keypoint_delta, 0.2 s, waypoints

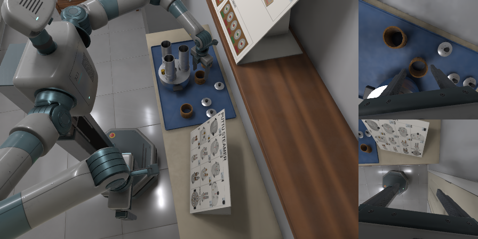R -163 735 141, 0 100 0, 1 0 -100, 128. L 86 1131 908, 0 100 0, 66 0 -75, 84. Base. Camera 1209, -3 88 47, 100 4 0

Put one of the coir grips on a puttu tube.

R500500500 L500530500500500499500500499 B500500500
